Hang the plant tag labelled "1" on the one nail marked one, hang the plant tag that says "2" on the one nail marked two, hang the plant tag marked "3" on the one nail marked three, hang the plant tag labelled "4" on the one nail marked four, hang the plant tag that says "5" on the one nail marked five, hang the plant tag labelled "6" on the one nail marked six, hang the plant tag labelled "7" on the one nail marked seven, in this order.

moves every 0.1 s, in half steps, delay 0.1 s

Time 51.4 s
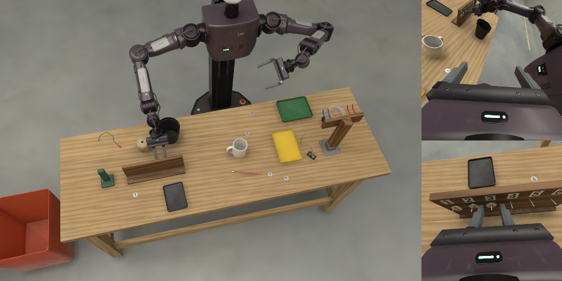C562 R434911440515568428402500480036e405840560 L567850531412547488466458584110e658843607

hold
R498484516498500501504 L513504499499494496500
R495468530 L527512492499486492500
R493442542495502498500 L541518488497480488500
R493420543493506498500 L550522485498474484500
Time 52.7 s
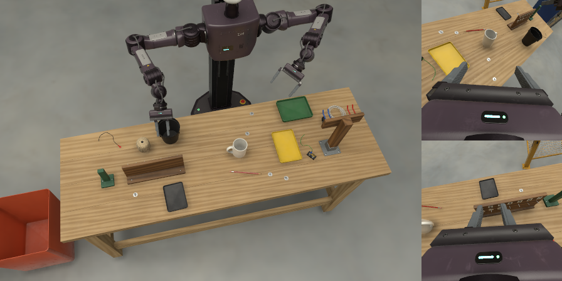C562 R445867457506565424400500491040e401834572 L595863519448562441416476549110e657830631

R587480547502506499500 L553520481494464491500
R590490548502506499500 L554520483496464491500
R589496551500508500500 L554520485498466490500
R586498550500508500500e531492432 L552520486498466490500
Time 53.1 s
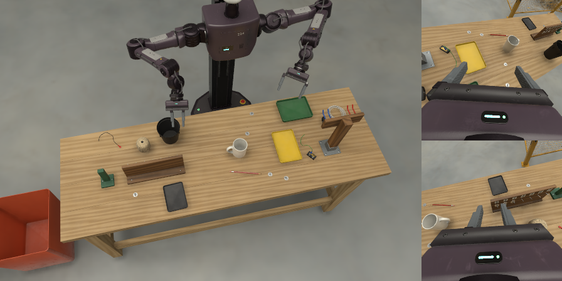C562 R462864466503565424400500496040e403834566 L605867515467563430406482528110e656828634

R572500540e530490441 L543516489497472493500
R556502532500504500500e530484450 L533512491498478494500
R548504528e530464456 L528508493500482494500
R548502528502504499500e532438462 L528508493500482494500
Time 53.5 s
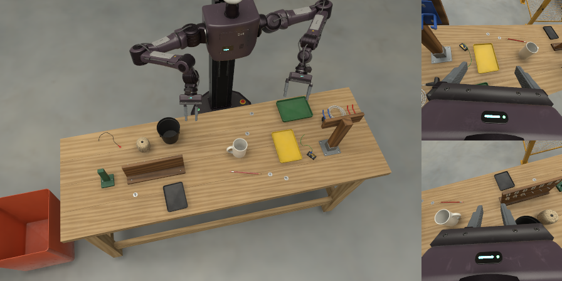C562 R477865474500565424400500500040e409831554 L615871512485564424401487509110e656828634

R554504534502504499500e543416462 L534512493500478494500
R560508539500504500500e559406459 L538514492500474494500
R567512540501506502500e580396453 L542514492501472491500
R576518545503508501500e609392450 L548516490501470491500
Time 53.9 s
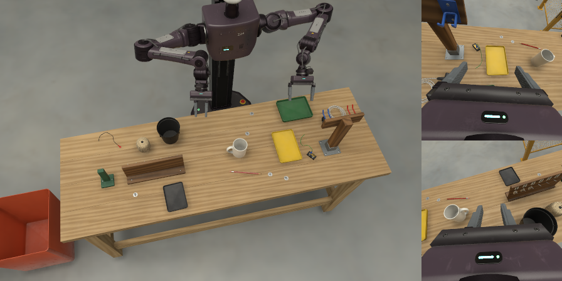C562 R490866482498565424400500503040e418815546 L622874510502564423401492491110e657831630

R582524549506508500500e630396459 L548518490501470491500
R583532553514508499500e634408475 L540516493503474492500
R581538554521508498500e627424491 L530510495502480495500
R580544555526506496500e617442503 L520506496500486496500
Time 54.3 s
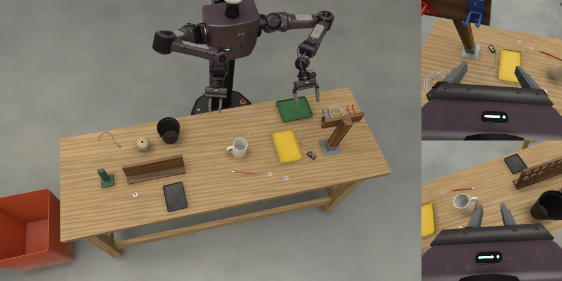C562 R508873492493570429400499509040e444792537 L632877508521564426404498471110e658837622

R576548556530506495500e600468502 L511504500500492496500
R575552554533506496500e585498486 L503500501499496498500
R574558550533506496500 L498498501500498500500
R573562549530506495500
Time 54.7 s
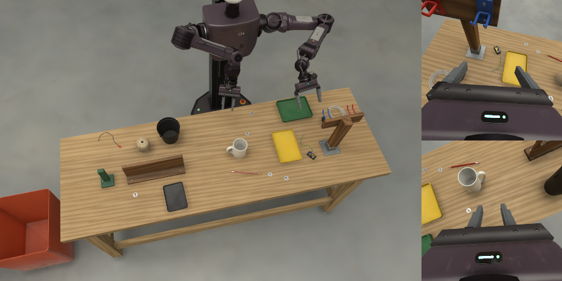C562 R525884503492584447401499514040e468784537 L635878507526564428406500466110e658840619

R568566548529508493500
R567566549529508493500
R566568547529506493500
R566568547529506493500e551554478
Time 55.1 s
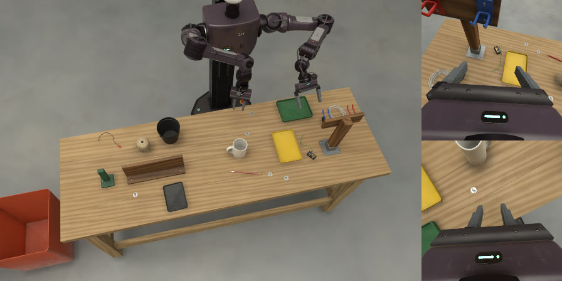C562 R541899513493594468402500520040e481794529 L635878507526564428406500466110e658840619

R563568546529506493500
R563566544529506493500e541570478
R557558540527506492500
R546548534520506492500
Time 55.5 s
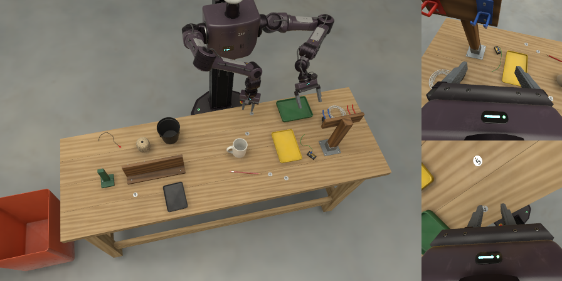C562 R556914523497599490403499525040e492807525 L635878507526564428406500466110e658840619

R534536525513504495500
R522524517507502497500
R513512510504500499500
R502504506
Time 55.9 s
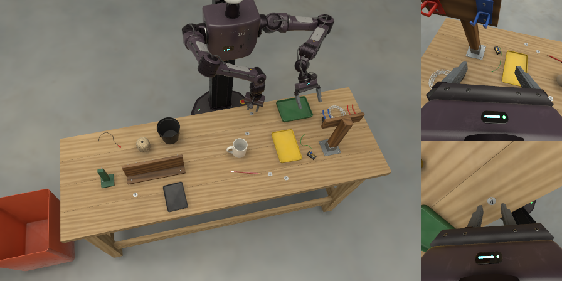C562 R563921528500600500404500528040e497816523 L635878507526564428406500466110e658840618

hold
hold
R498498501
hold
hold
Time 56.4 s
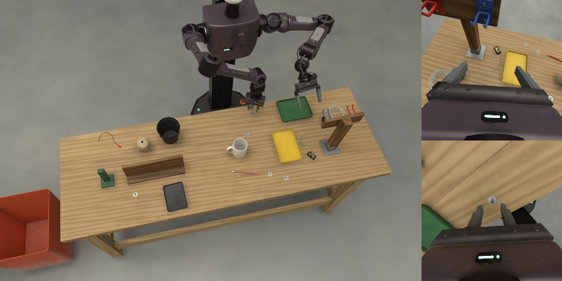C562 R563922528500600500404500527040e498816523 L635878507526564428406500466110e658840618

R496500500 L495496504
hold
hold
hold
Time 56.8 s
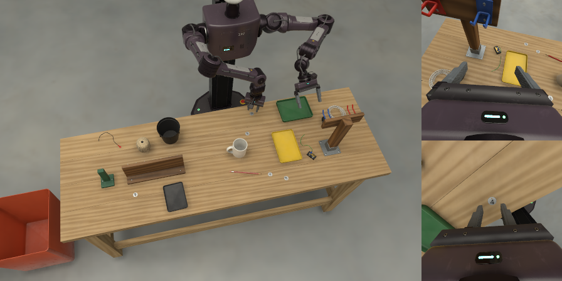C562 R563922528500600500404500527040e497816523 L634878507526564428406500466110e658840618

hold
R496514501500500500496
R496530501
R496540501
R497542503
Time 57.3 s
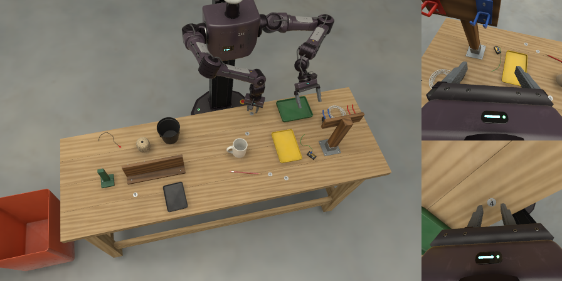C562 R563925528500600500404500527040e498819523 L634878507526564428406500466110e658840618

R496532501501502497497
R496520501
R496510501500500500500
hold
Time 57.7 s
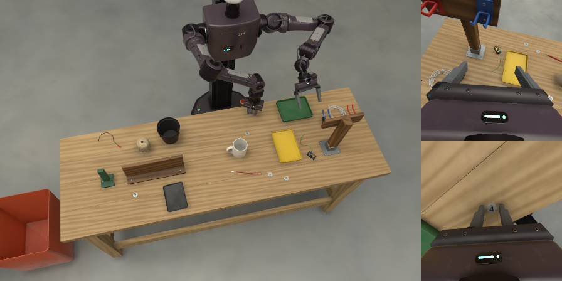C562 R563932528500600501404500528033e499823522 L634878507526564428406500466110e658840618

R499504503500500500496
hold
R498504501500500500496
hold
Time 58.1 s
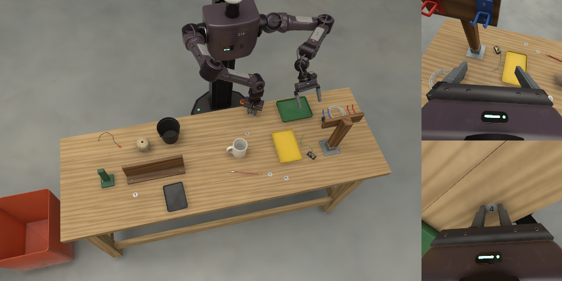C562 R563932528500600500404500528029e499823522 L634878507526564428406500466110e658840618

R498504501500500500496
hold
R498504501500500500496
hold
R498504501500500500505
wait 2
R498482501498498501500
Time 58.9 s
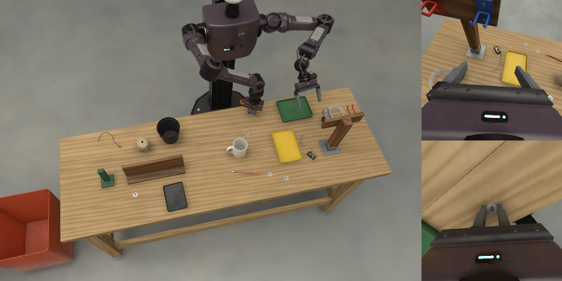C562 R563932528500600500404500528024e499823522 L634878507526564428406500466110e658840618

R497456499494498500500
R497424499484498504500e506444515
R495402498477496507500e515426526
R494394496471494509500
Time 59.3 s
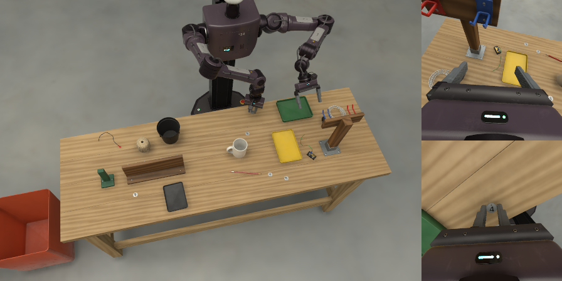C562 R563923527499600494404501527024e499817524 L634878507526564428406500466110e658840618

R496392495469494508500
R495392493469494508500e518410555
R492392490471494507500e516398573
R484390487469496508500e506402580
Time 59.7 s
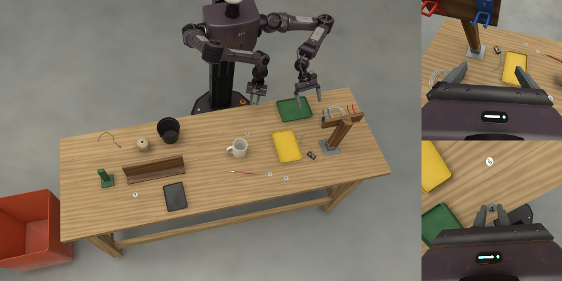C562 R562900526494596472402501522024e502798533 L634878507526564428406500466110e658840618

R477392485469496508500e497410585
R467396481470494505500e483422578
R458400476470494505500e471430578
R447408469470494505500e461442569
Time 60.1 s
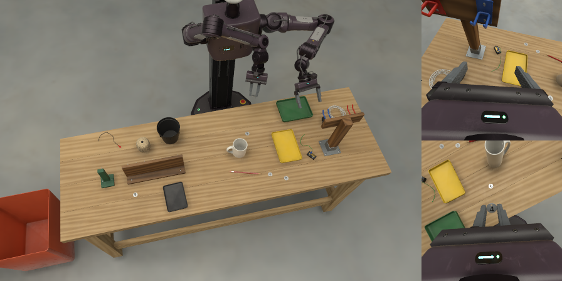C562 R558876522491586450402500518024e500778550 L635878507526564428406500466110e658840618

R437416465470494505500
R426428458470496505500
R416440456474496504500
R410456456482494503500e419484513
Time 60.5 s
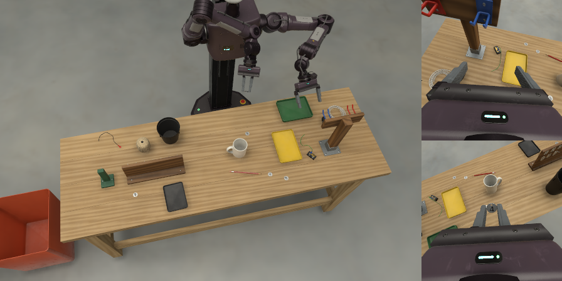C562 R545858514490572431401500514024e489767562 L634878507526564428406500466110e658840618

R408468457489494500500e406494501
R405478456494494500500e396508483
R403488456498496501500e392518482
R405496456500496500500e390528488
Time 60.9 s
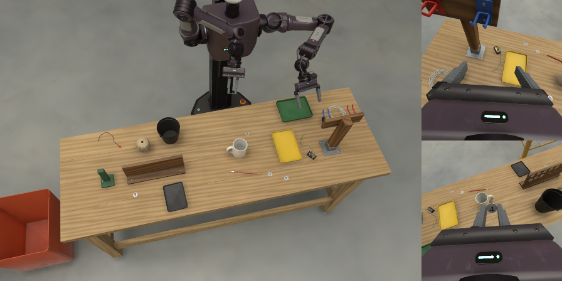C562 R525850504493565424400500509024e467766562 L634878507526564428406500466110e658840618

R405496456500494500500e380550479
R403498456498494501500e376566480
R403500455498496501500e376582485
R403500456500494500500e379602492
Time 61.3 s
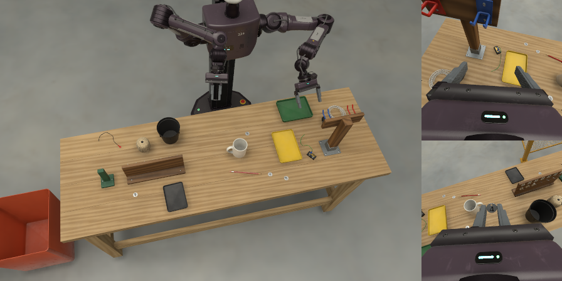C562 R504849494496565424400500505024e440776559 L634878507526564428406500466110e658840619

R403500456500494500500e386616504
R403500456498496501500e401622516
R403500456498496501500e422624520
R405498456498494501500e438618529
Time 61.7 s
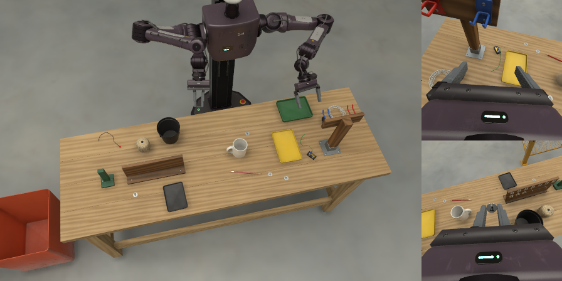C562 R483850484500565424400500500024e414801560 L634878507526564428406500466110e658840619

R403498456500494500500e455604533
R406498458500494500500
R405502456498494501500
R405508456498496501500
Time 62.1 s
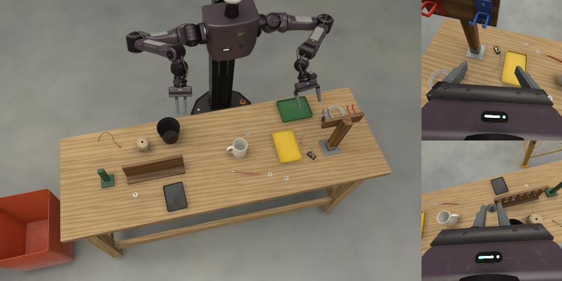C562 R462850473503565424400500496024e403825568 L634878507526564428406500466110e658840619

R408514457498496501500
R410524458498494501500
R416538460498494501500
R422552466498494501500
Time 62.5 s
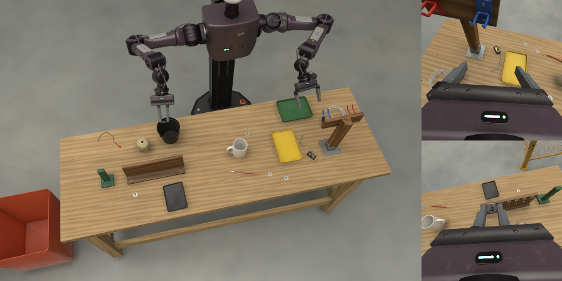C562 R441853463506565424400500492024e401836574 L634878507526564428406500466110e658840619

R430564470498494501500
R442578473500494500500
R455586479500494500500
R469594486498494501500
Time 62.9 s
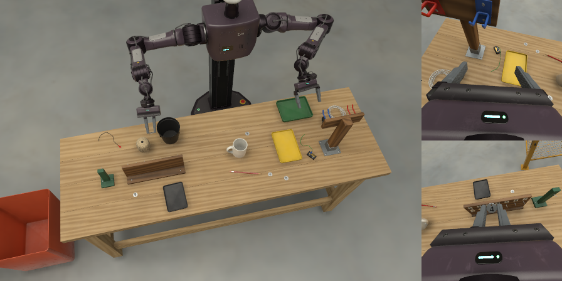C562 R425868456510565424401500487024e400841578 L634878507526564428406500466110e658840619

R480600493497494499500
R490600495496494500500e497486503
R499598496494494500500e498476490
R507588486490496497500e500476474
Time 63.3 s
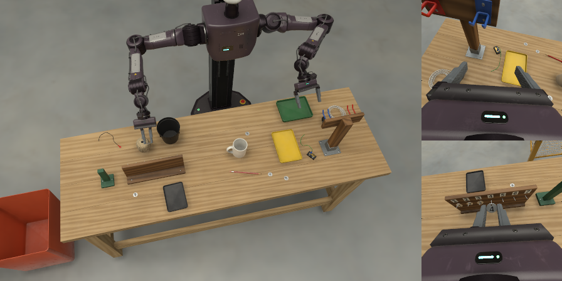C562 R419890453513564424401500483024e400841580 L634878507526564428406500466110e658840619

R512570471486496497500
R516548466488496496500
R517530467490498497500
R514518475493498498500
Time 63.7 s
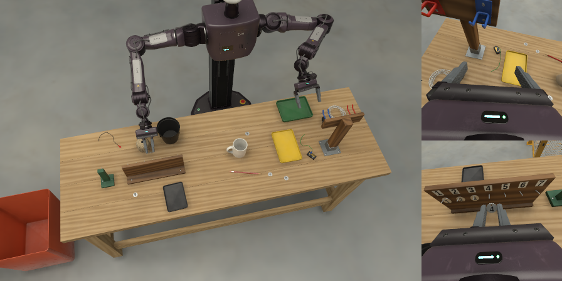C562 R420906447516557420402500480024e401837573 L634878507526564428406500466110e658840619

R510510483
R505504491
R504498499
hold
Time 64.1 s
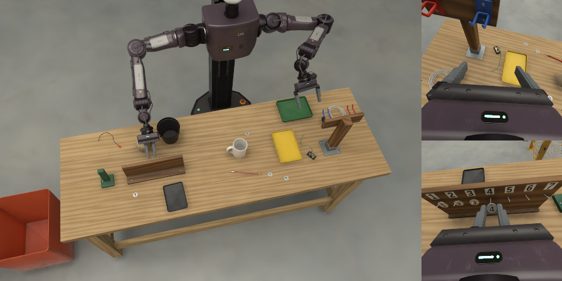C562 R422909443517555418402500479024e403836567 L634878507526564428406500466110e658840619

hold
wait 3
R503498503
hold
hold
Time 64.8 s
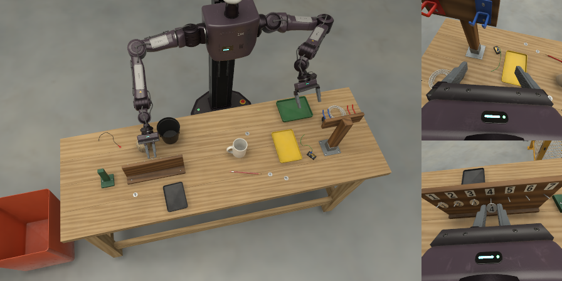C562 R422909443517555418402500479024e403836567 L634878507526564428406500466110e658840619

hold
R501496502
R503496501
R502496499
R502498499
R501500497
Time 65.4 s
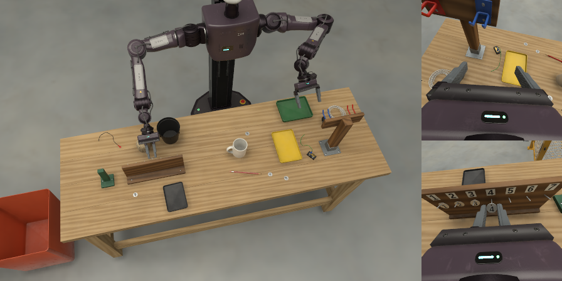C562 R422909442517555418402500479024e403836567 L634878507526564428406500466110e658840619

R502502495
R502502495
R503500497e503506490
R502500499 Le501502497
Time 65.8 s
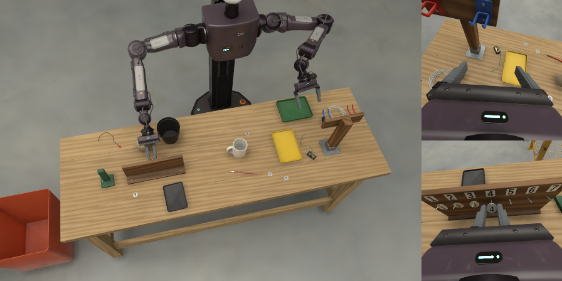C562 R423910441517555418402500479024e403836565 L634878507526564428406500466110e658840619

Re502504495 Le499500498
R501496502
hold
hold
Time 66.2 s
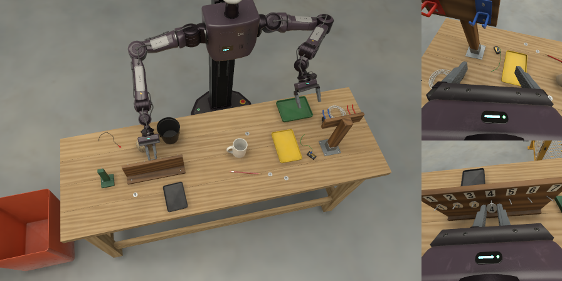C562 R423910440517555418402500479024e403837565 L634878507526564428406500466110e658840619

R503500497
R503502492
R503504492
R504502494500500500515
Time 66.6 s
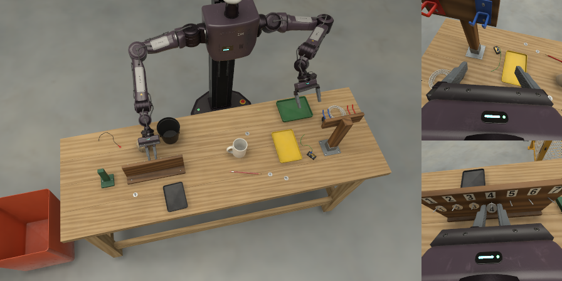C562 R423911439517555418402500479024e404837564 L634878507526564428406500466110e658840619

R503500497500500500512
hold
hold
hold
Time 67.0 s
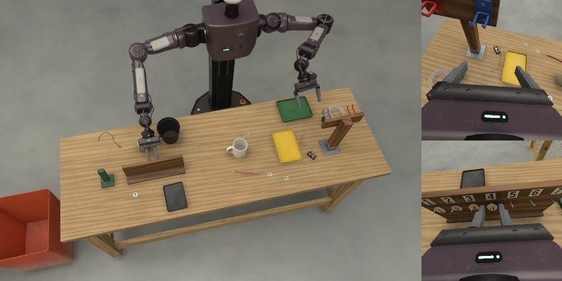C562 R423911438517555418402500479038e405837562 L634878507526564428406500466110e658840619

hold
hold
hold
R497486519500500500504
R492474535504500500500
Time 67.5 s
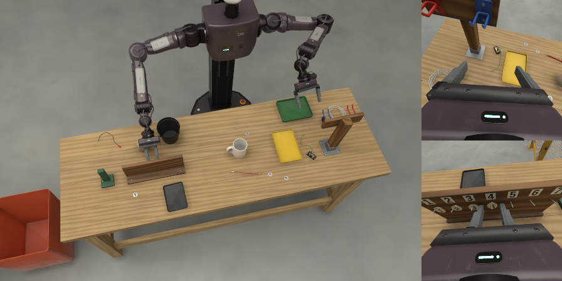C562 R423911438517555418402500479036e405837562 L634878507526564428406500466110e658840619

R491452549512498502500
R493430552517498504500
R499414537514498503500
R509404518507496502500
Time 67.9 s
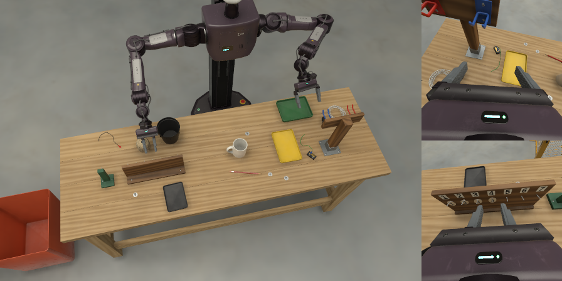C562 R421899448517562423402500479040e401836573 L634878507526564428406500466110e658840619

R530406512504496500500
R551416514503496501500
R573438521
R588460528500498500500
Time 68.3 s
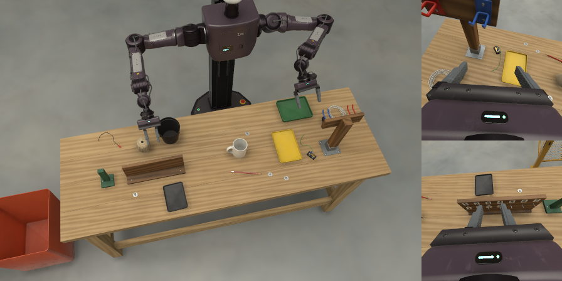C562 R429881451518564426403500476040e400836577 L634878507526564428406500466110e658840618

R598478530500496500500
R601492531
R600498529500496500500
R600500529
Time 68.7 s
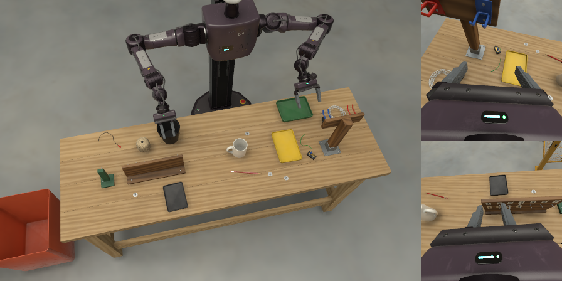C562 R451877457520564426403500474040e400835575 L634878507526564428406500466110e658840619

R599500532502496499500
R599500532
R601506531500496500500e520482447
R601512531503496501500e527476438
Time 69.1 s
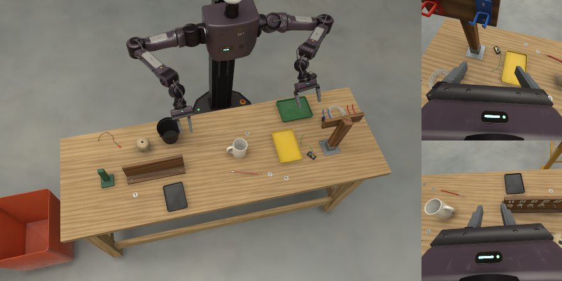C562 R473877464522565427404500471040e402834568 L634878507526564428406500466110e658840618

R596514531510496503500e538468423
R595522533517496506500
R593528534524498508500
R591534535527498509500
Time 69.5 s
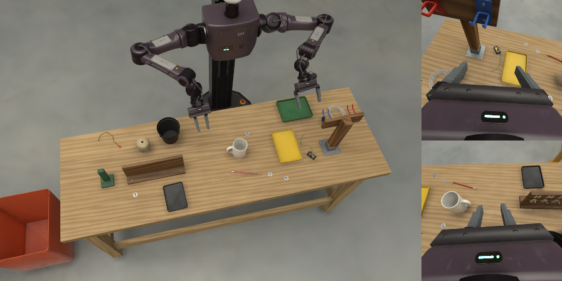C562 R494882470522572434405500469040e410827552 L634878507526564428406500466110e658840619

R591538535530496510500
R589542536530496510500e600472420
R585546535530496510500
R582548534528496511500
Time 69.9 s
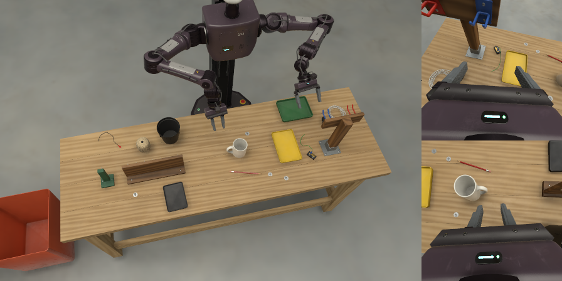C562 R514891477517586452406500467040e429821533 L634878507526564428406500466110e658840619

R580552535528498511500
R580556535528498511500
R577558532528496511500
R573560533530496510500e613508477
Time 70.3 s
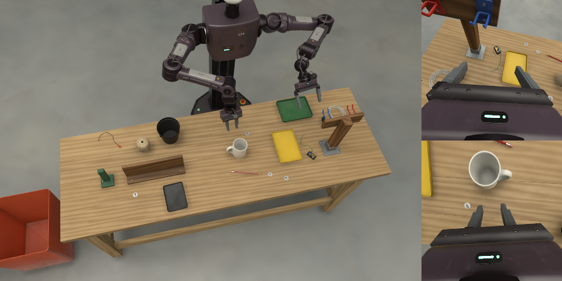C562 R533903484510596472406500465040e452821521 L634878507526564428406500466110e658840619

R571560532528496511500e613500488
R567554529525498509500e615500498
R555546526520498507500e596512503
R544534519515498505500
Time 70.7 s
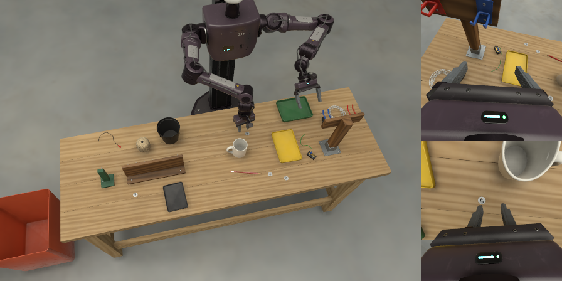C562 R548916491503600493407500463040e477822518 L635878507526564428406500466110e658840619

R529524514510498505500
R516516509505500502500
R507506506502500499500
hold
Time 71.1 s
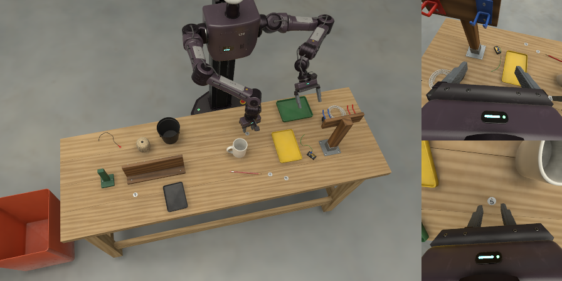C562 R555922493500600500408500462040e489826519 L634878507526564428406500466110e658840618

hold
hold
R498500501
hold
R496508501500500500496
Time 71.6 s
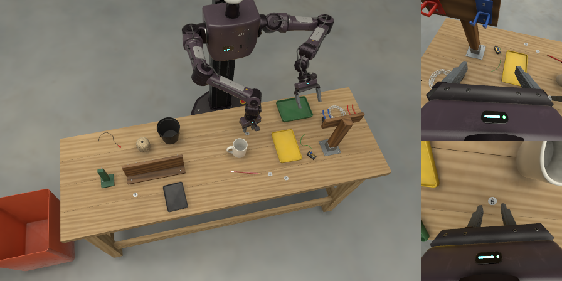C562 R555922493500600500408500462040e489826519 L634878507526564428406500466110e658840619

R496522501500498500500
R496536501
R496542500
R494538500
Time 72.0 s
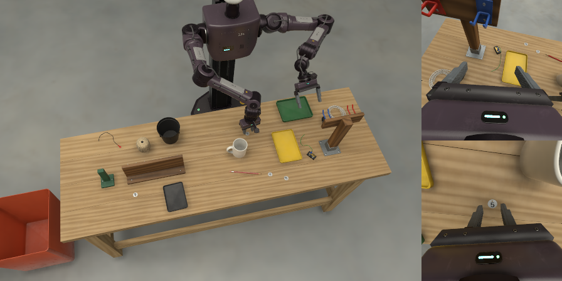C562 R555928493500600500408500461037e490829519 L634878507526564428406500466110e658840619

R496526501500498500497
R499514503
R497506503
hold
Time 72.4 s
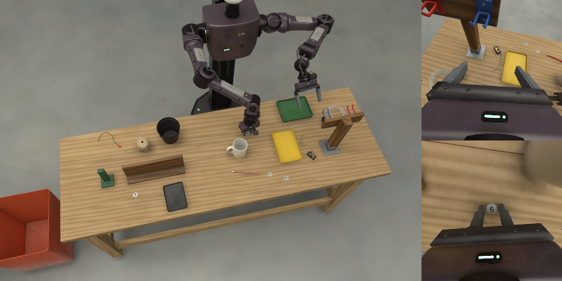C562 R554932493500600500408500460033e491833519 L634878507526564428406500466110e658840619

hold
R497504503500500500496
hold
R496504501500502500496
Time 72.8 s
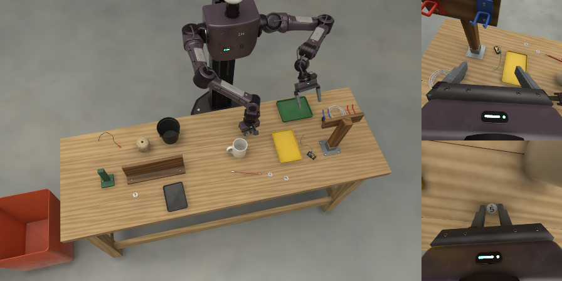C562 R554932493500600500408500460029e491833519 L634878507526564428406500466110e658840618

hold
R496504501500500500496
hold
R497504503500500500496
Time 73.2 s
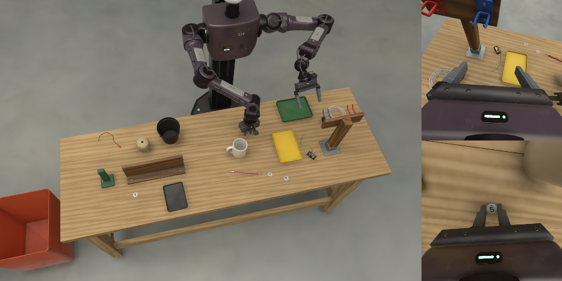C562 R554932493500600500408500460024e491833519 L634878507526564428406500466110e658840618

hold
R499504503500500500505
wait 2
R498486501497500499500 L495478504
R496466500493500498500 L491458506
R490452497487500494500 L488440507
R488450496484500491500 L485432510e502500467
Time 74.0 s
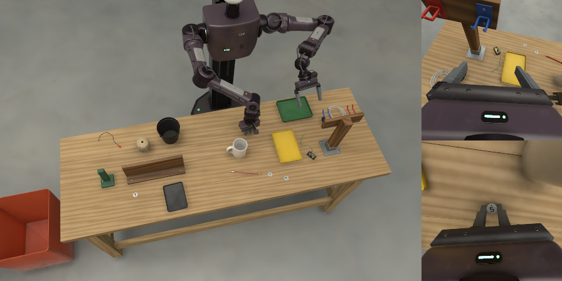C562 R554929492501600497408499460024e489831518 L634874508526564428406500466110e658840617

R485452495484498491500 L483432511e502486467
R484464493484498493500 L486446508e501468476
R484476493488500496500e485490500 L491458504e500460489
R485480495490500495500e477486501 L495464504e499458498
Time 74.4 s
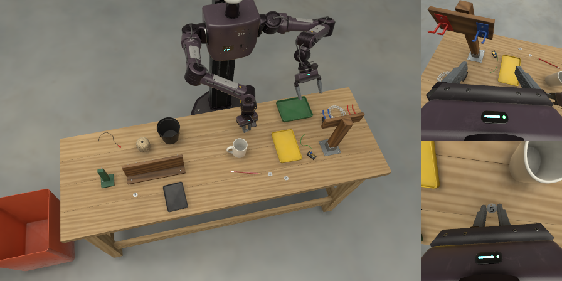C562 R552920491506599485409500460024e480824518 L631861509526564428406500466110e659837612

R483480496491500495500 L493466505e497462499
R481480495491500495500 L491464506e496458501
R481480497490500495500 L490462506e496458501
R481478495487500494500 L490456506e494454502
